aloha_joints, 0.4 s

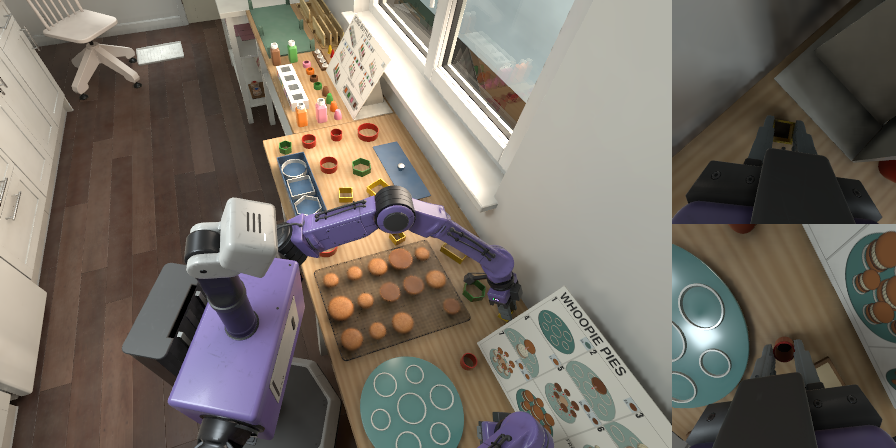R joints 96 11 72 53 -40 -89 -32, 631 -53 887, -1 18 -98, 100 9 0, 29. L joints 121 14 5 67 20 -35 -36, 709 283 889, 45 -21 -87, -42 -91 0, 29. Torso joints 703. Base. Camera 288 -261 1928, -10 59 -80, 98 17 0
[2.117, 0.248, 0.092, 1.169, 0.353, -0.616, -0.637, 0.31, 1.679, 0.199, 1.252, 0.919, -0.692, -1.551, -0.562, 0.31, 0.703, 0.000, 0.000, 0.000]

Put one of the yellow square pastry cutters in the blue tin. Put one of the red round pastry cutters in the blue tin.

[2.333, 0.265, 0.096, 1.358, 0.326, -0.673, -0.660, 0.18, 1.837, 0.254, 1.241, 1.150, -0.632, -1.573, -0.357, 0.17, 0.703, 0.000, 0.000, 0.000]
